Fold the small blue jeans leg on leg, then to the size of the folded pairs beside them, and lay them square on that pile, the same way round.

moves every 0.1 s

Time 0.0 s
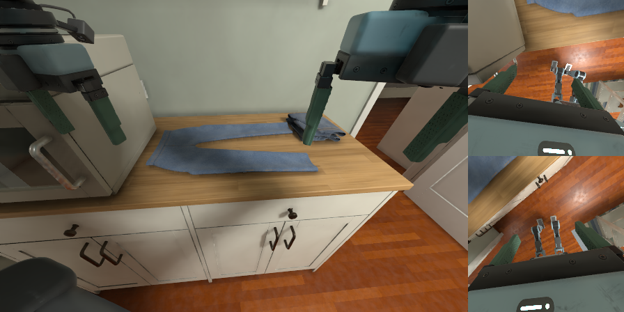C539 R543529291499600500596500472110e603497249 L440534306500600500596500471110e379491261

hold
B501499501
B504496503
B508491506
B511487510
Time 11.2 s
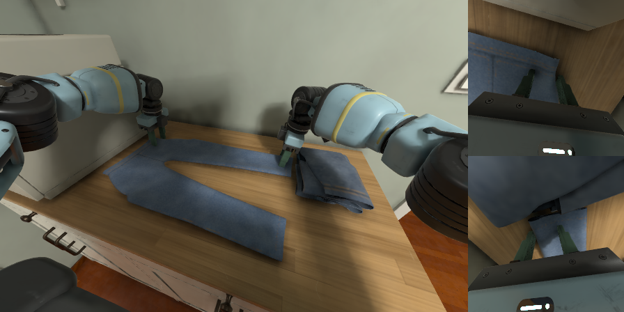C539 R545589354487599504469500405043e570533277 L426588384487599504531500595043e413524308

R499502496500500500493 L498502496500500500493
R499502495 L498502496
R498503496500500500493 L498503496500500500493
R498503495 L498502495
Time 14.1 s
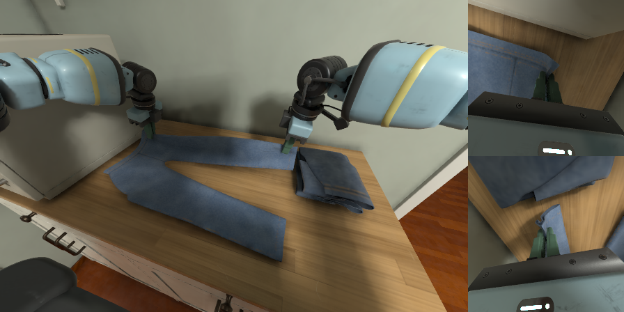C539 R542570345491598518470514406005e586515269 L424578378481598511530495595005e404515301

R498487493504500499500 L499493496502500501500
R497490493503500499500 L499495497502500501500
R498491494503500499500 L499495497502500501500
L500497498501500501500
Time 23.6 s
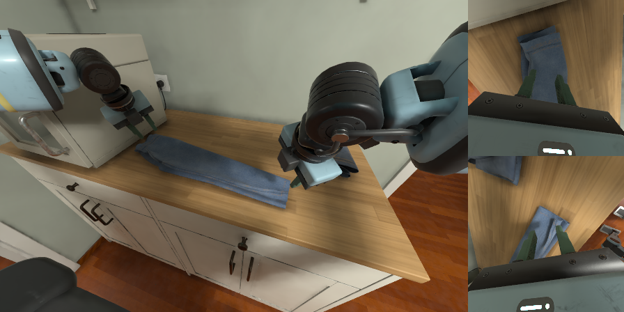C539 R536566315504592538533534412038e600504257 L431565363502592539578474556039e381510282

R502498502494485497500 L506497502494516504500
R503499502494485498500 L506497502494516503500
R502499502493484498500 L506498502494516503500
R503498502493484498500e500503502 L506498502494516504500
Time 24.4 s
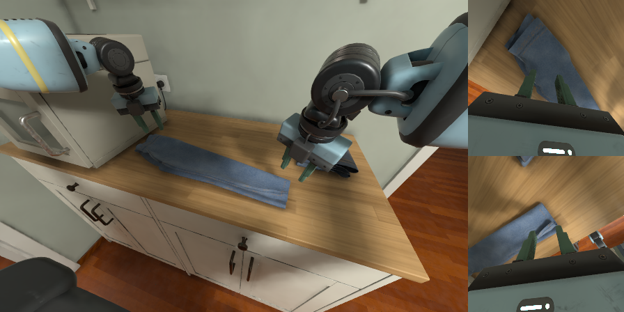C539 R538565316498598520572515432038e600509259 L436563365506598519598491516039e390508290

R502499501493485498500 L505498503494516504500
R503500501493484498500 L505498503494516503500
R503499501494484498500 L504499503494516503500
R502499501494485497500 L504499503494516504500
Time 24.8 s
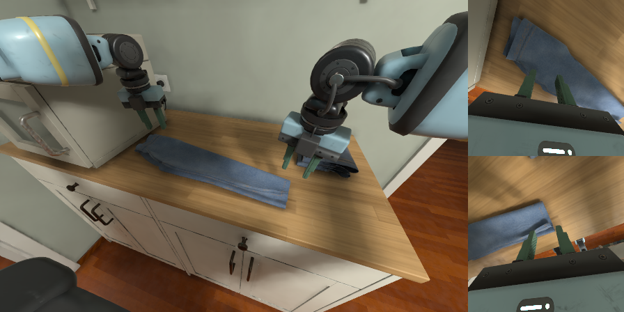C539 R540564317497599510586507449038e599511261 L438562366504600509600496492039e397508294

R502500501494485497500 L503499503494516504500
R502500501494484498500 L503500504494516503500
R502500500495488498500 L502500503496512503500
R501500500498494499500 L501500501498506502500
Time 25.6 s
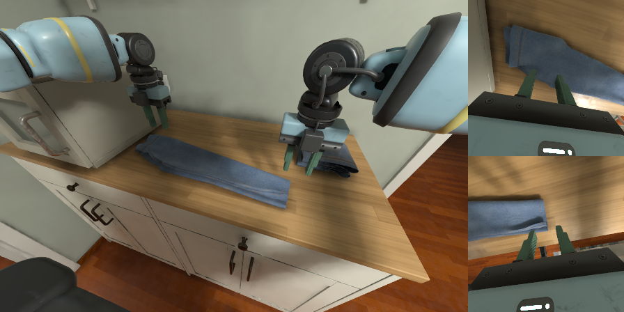C539 R540564317500600501595500470038e596513264 L440562368500600500595500469039e405509299

R498508503e499502501
R497511504500502502500e499504502
R496513505501502503500e501506502
R496516505501502503500
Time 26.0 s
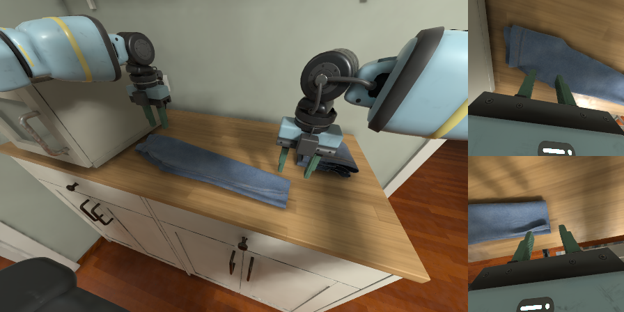C539 R539569319497600501595503468050e596515264 L440562368500600500595500469039e405509299

R496517505501502503500
R496517504501502504500
R497517504501502504500
R498518503501502503500
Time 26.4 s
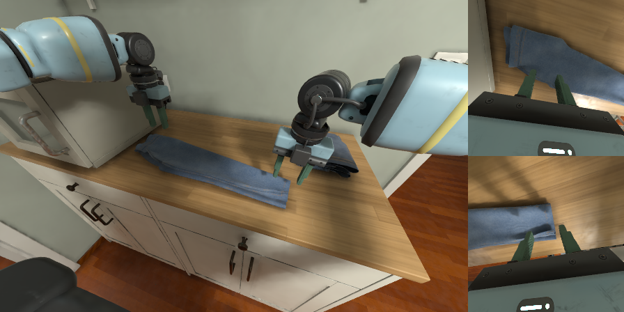C539 R538576320492600503593509465050e597520266 L440562368500600500595500469039e405509299

R498518502
R499516501
R499514502
R500513501
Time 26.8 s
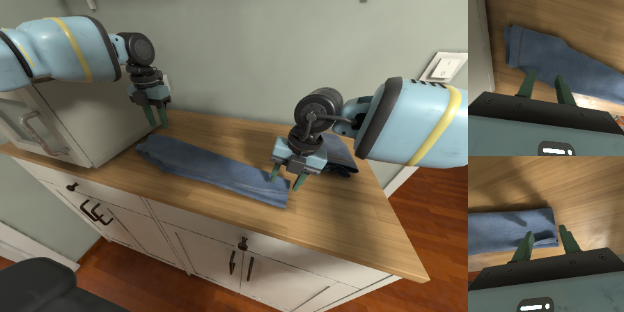C539 R537583321491600503593510464050e597523267 L440562368500600500595500469039e405509299

R500511501
R500505500
R500501500
R500500500
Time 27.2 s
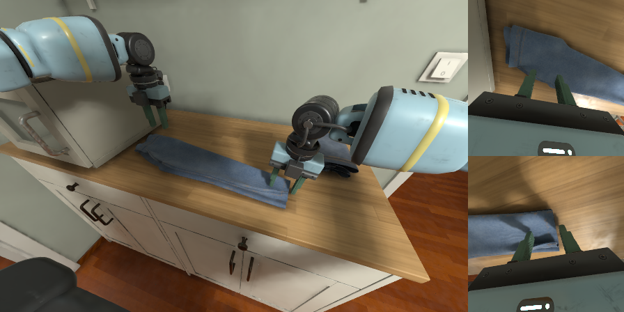C539 R537586321491600503593510464050e597525267 L440562368500600500595500469039e405509299

hold
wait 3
R500502500
R500503500
R500503500
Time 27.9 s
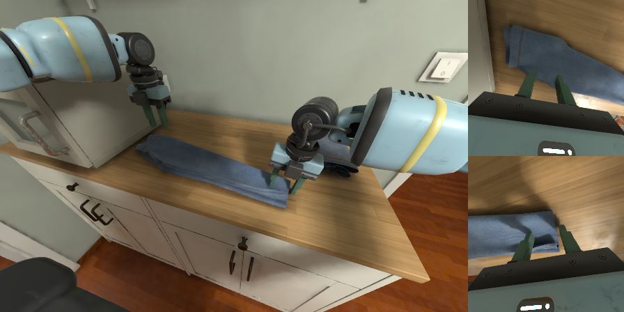C539 R537587321491600503593510464050e597525267 L440562368500600500595500469039e405509299

R500503500
R500503500
R500503500
R500503500
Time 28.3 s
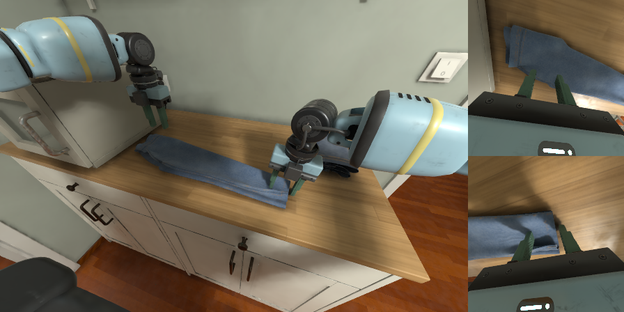C539 R537588321491600503593510464050e597526267 L440562368500600500595500469039e405509299

R500503500
R500503500
R500503500
R500503500
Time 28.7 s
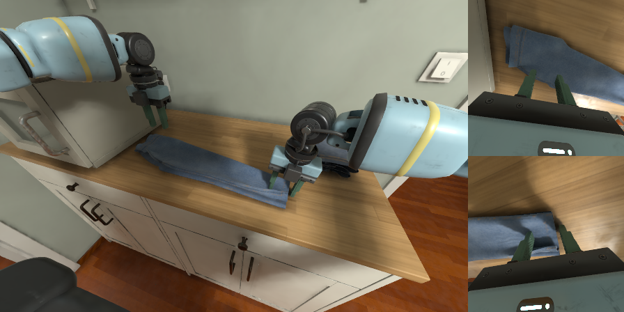C539 R537589322491600503593510464050e597527267 L440562368500600500595500469039e405509299

R500503500
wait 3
R499503500500500501496
R497503501
R495502501500500501496
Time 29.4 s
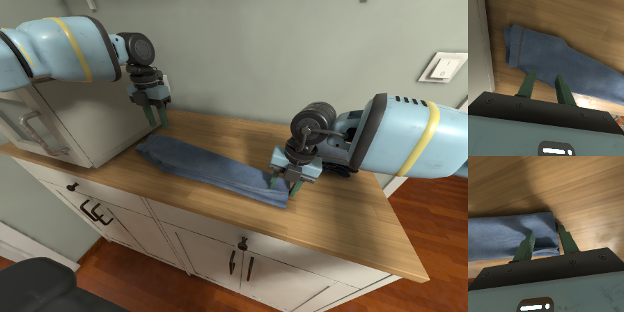C539 R537589322491600503593510464047e597527267 L440562368500600500595500469039e404509299

R494502502
R494502502500500500496
R494502502
R494502502500500501496
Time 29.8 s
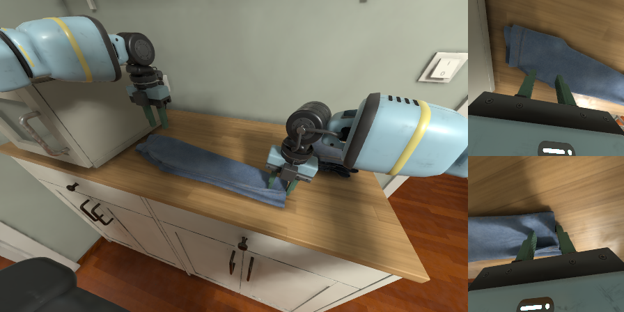C539 R535589322491600503593510464040e595527268 L440562368500600500595500469039e405509299

R494502501
R496502501500500500496
hold
R499502500499500500496
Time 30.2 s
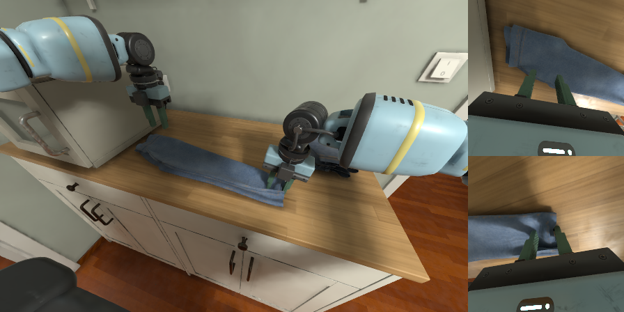C539 R533589323490599504593510464032e594527269 L440562368500600500595500469039e405509299

hold
R500502500500499500496
hold
R501502500500500499496
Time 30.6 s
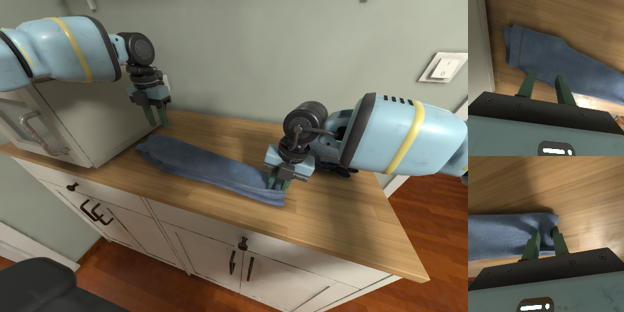C539 R533589323490599503593511464025e594527269 L440562368500600500595500469039e405509299

hold
R501502500499500500496
hold
R500503500500500500496
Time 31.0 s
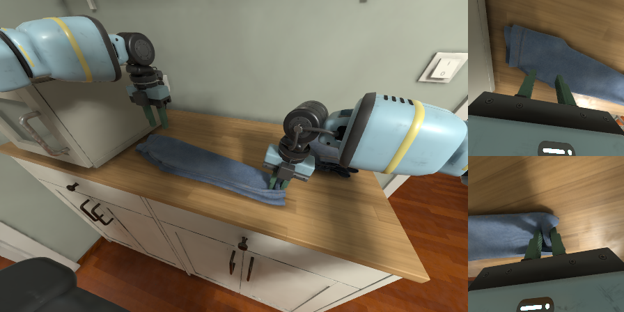C539 R533589323490599503593511464018e594527269 L440562368500600500595500469039e405509299

hold
R500503500500500499496
hold
R501503500499500500496
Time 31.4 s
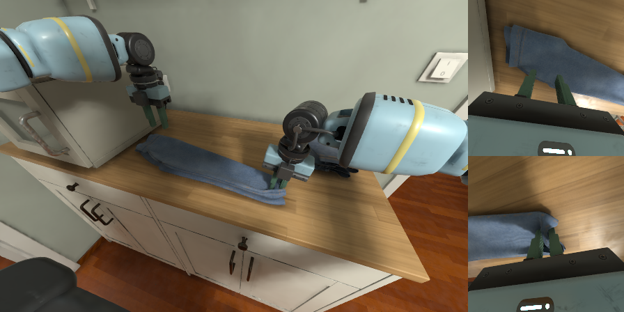C539 R533589323490599504593511464012e594527269 L440562368500600500595500469039e405509299

hold
R501503499500500499497
R501503499500500499500
hold
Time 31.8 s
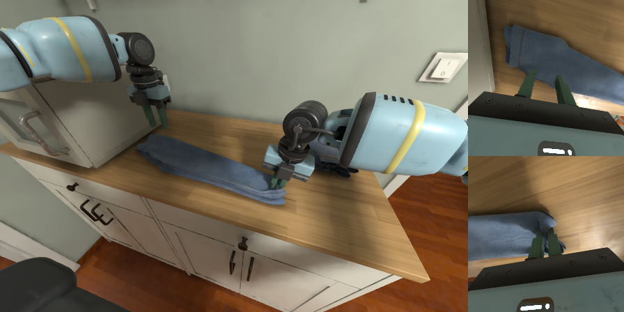C539 R533589323490599504593511464009e594527269 L440562368500600500595500469039e405509299

hold
R502499499
R504497499
R506495498499499500500
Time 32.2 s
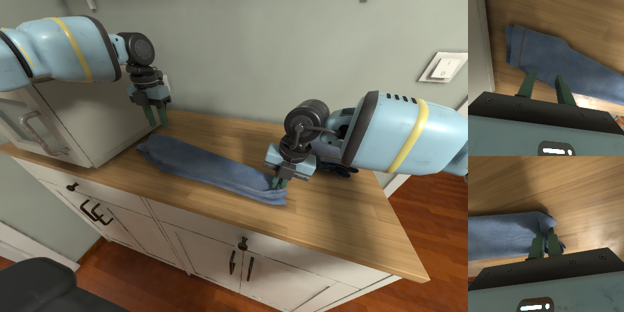C539 R534588322490599503593510464009e595527269 L440562368500600500595500469039e405509299

R507494497
R508493497500500501500
R509494497501500503500
R509496497501500505500
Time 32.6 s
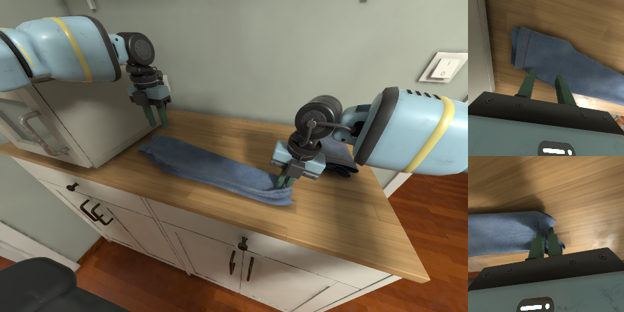C539 R537585321487599504593514465008e599526266 L440562368500600500595500469039e405509299

R510497497502500505500
R510497497502500505500
R509497497501500505500
R508499497501500504500
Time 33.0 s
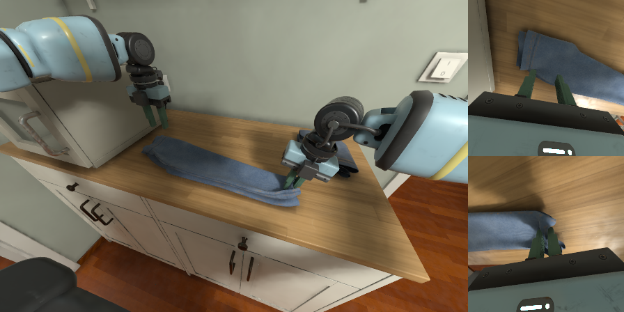C539 R541584320480598506591521465008e605528263 L440562368500600500595500469039e405509299

R507500498501500503500
R504500498
hold
hold
hold
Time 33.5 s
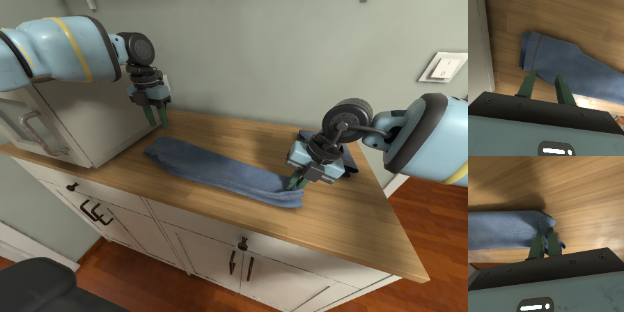C539 R543584319478597506591523465008e608528261 L440562368500600500595500469039e405509299

R505500499500500501500
R510500496
R513500495
R514499494501500501500
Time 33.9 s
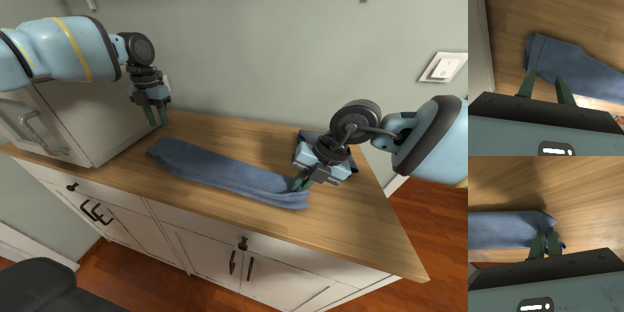C539 R546584318477597507591524465008e611529259 L440562368500600500595500469039e404509299

R515500494
R517500493500500501500
R518500492500500501500e514499486
R519500492500500501500
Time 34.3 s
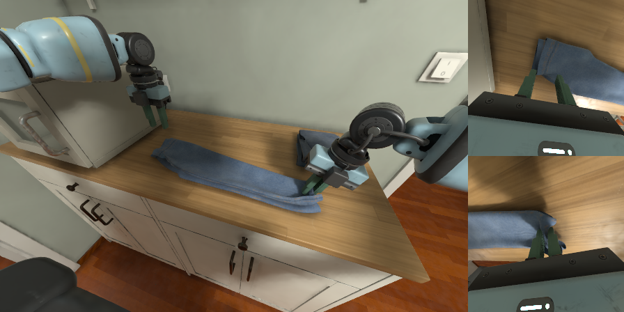C539 R553584315475597508590526465008e617530253 L440562368500600500595500469039e405509299

R520500492501500502500
R521500492
R522499491500500501500
R522499491500500501500
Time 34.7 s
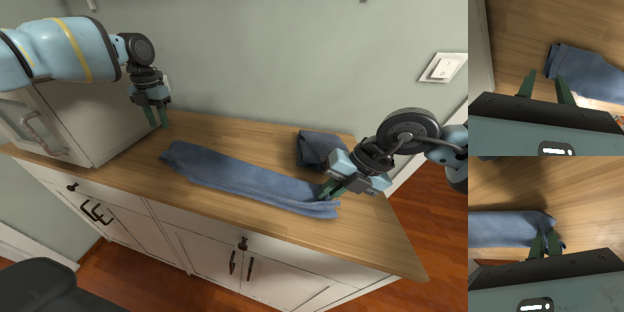C539 R562584311473596508590528466008e623531246 L440562368500600500595500469039e405509299

R524500491500500502500
R525500490501500502500
R525500490
R525500491501500501500e512501479
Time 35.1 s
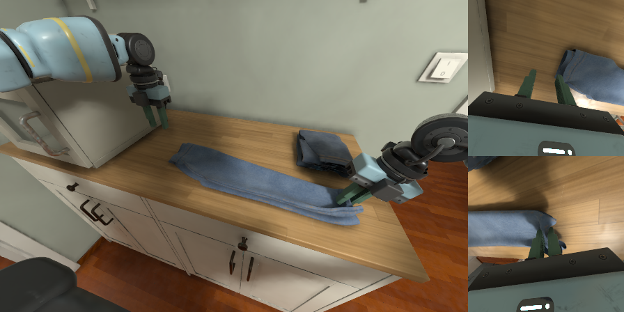C539 R572584307471595510589531466008e630533238 L440562368500600500595500469039e405509299

R525500491500499502500e511500479
R527500491500500502500
R528500491500500502500
R527499491501500502500
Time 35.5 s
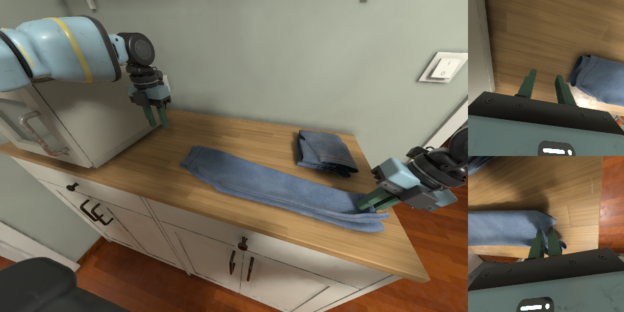C539 R582584304468594510588533466008e634534229 L440562368500600500595500469039e405509299

R527500491
R527500491
R527500492
R528500492
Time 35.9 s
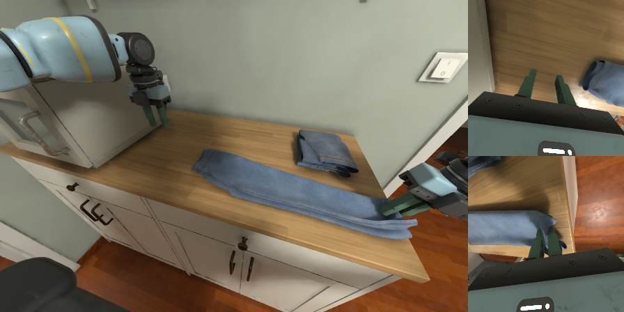C539 R595584300467594511588535467008e638536221 L440562368500600500595500469039e405509299

R527500491
R527500491
R526500492e504499487
R525499492e503499488
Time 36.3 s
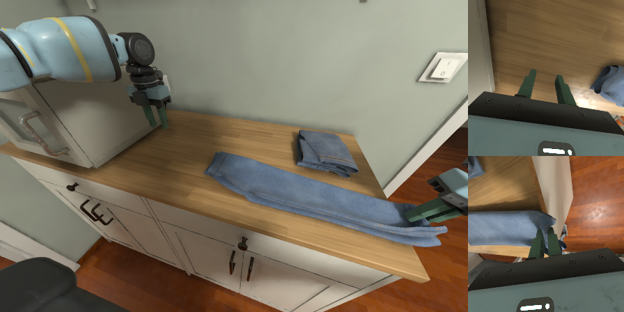C539 R607584296467594510588535467008e639537215 L440562368500600500595500469039e405509299

R525499492e503500488
R524500492e502502489
R524500493e502501491
R522500493e502501492
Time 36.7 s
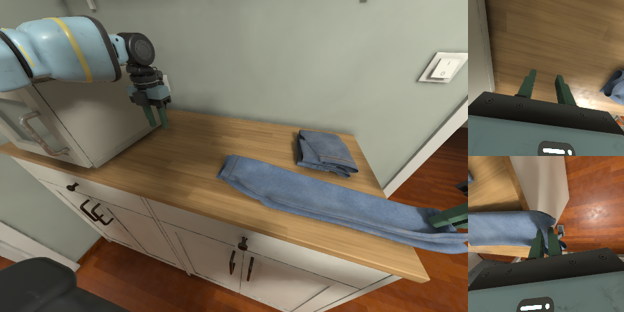C539 R616584293467594510588535467008e640537211 L440562368500600500595500469039e405509299

R522500493e501501492
R520500494e501501493
R519500494e501501494
R518500494e501500495
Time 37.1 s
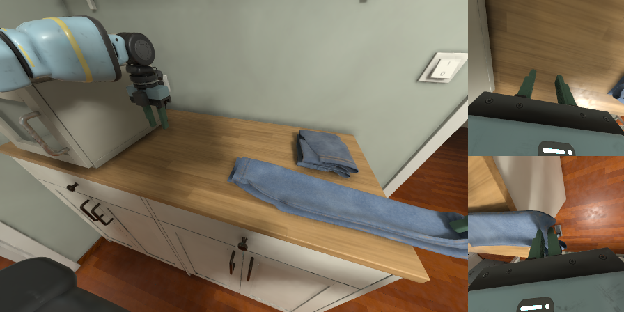C539 R625584290467594510588535466008e641538208 L440562368500600500595500469039e405509299

R516500495
R515500496
R513500496
R512500496
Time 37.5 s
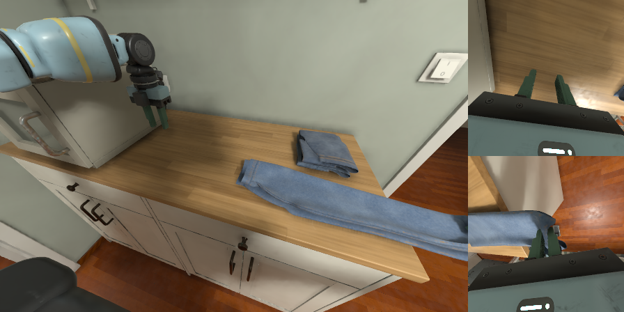C539 R633584288467594510588534466008e641538206 L440562368500600500595500469039e405509299

hold
hold
hold
hold
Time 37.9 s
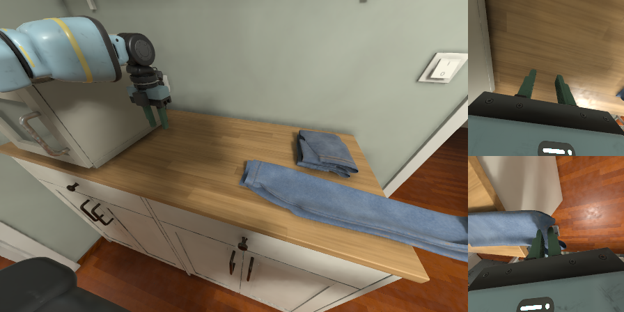C539 R634584287467594510588534466008e641538206 L440562368500600500595500469039e405509299

R505498499
R508496498
R506495498501500499500
R503494499500500498500
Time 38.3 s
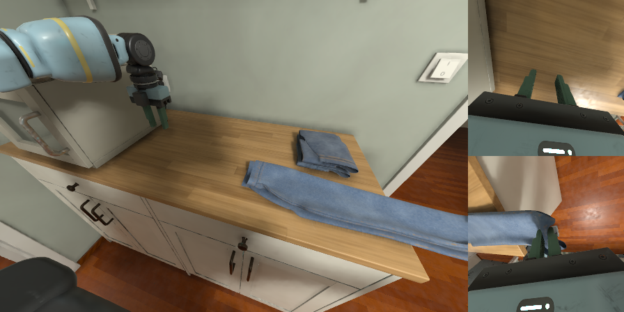C539 R636583286468594511588534467008e641538205 L440562368500600500595500469039e405509299

R500491500499500498500
R497489501499499498500
R495487501500499497500
R494485501499500497500
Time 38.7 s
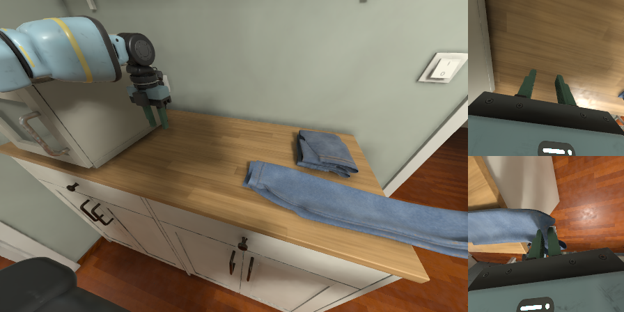C539 R635578287472595510590530467008e641537206 L440562368500600500595500469039e405509299

R492484502499500497500
R491483503499499497497
R490484504499499496500
R489486503499499496500
